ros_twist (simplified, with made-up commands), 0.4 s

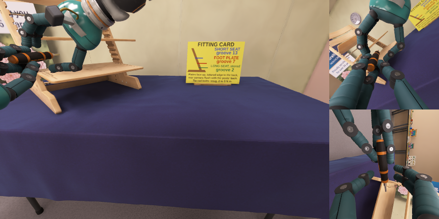R 593 -114 249, 64 60 -49, 38 31 87, 43, tips 0 -31 145, 12 29 147, -12 29 146. L 553 -85 225, 70 -72 3, -49 -51 -71, 0, tips 0 -9 148, 12 -37 158, -12 -14 157. Base. Head -46 26. Camera 168 -66 271, 63 -65 -44, -72 -70 0

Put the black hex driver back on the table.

right_twist: {linear: {x: 0.000, y: 0.000, z: 0.000}, angular: {x: 0.00, y: 0.00, z: 0.00}}
right_gripper: {position: 0.031}
right_thumb: {thumb_x: 0.000, thumb_y: 0.013, thumb_z: 0.000}
right_index: {index_x: 0.000, index_y: -0.015, index_z: 0.000}
right_middle: {middle_x: 0.000, middle_y: -0.014, middle_z: 0.000}
left_twist: {linear: {x: 0.000, y: 0.000, z: 0.000}, angular: {x: 0.00, y: 0.00, z: 0.00}}
left_gripper: {position: 0.000}
left_thumb: {thumb_x: 0.000, thumb_y: 0.000, thumb_z: 0.000}
left_index: {index_x: 0.000, index_y: 0.000, index_z: 0.000}
left_middle: {middle_x: 0.000, middle_y: -0.001, middle_z: 0.000}
cmd_vel: {linear: {x: 0.000, y: 0.000}, angular: {z: 0.000}}
head: {pan: 0.00, tilt: 0.00}
